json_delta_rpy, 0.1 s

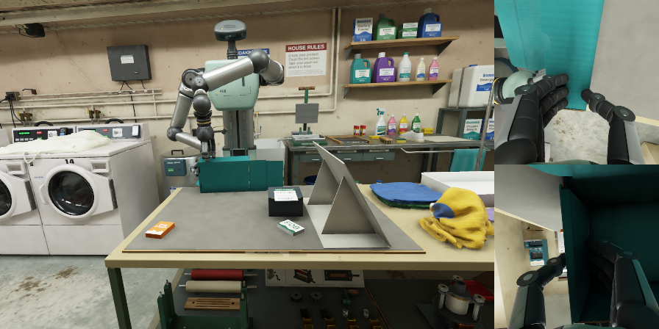R 487 -129 916, 94 4 -34, -5 100 -1, 26, tips 0 -20 143, 23 22 146, 0 23 146, -23 26 146. L 507 -90 998, -16 -1 -99, 99 4 -16, 18, tips 0 16 142, 23 -21 146, 0 -20 146, -23 -21 146. Base. Camera 1567 146 1222, -97 -6 -24, -5 100 -4

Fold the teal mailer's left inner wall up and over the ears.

{"right": {"position": {"x": -0.6, "y": -1.0, "z": 0.0}, "rotation": {"roll": 0.0, "pitch": 0.0, "yaw": 0.5}, "grip": 0.05, "thumb": {"thumb_x": 0.0, "thumb_y": 1.6, "thumb_z": -0.1}, "index": {"index_x": 0.0, "index_y": -1.6, "index_z": 0.1}, "middle": {"middle_x": 0.0, "middle_y": -1.2, "middle_z": 0.1}, "ring": {"ring_x": 0.0, "ring_y": -1.3, "ring_z": 0.5}}, "left": {"grip": 0.21}}
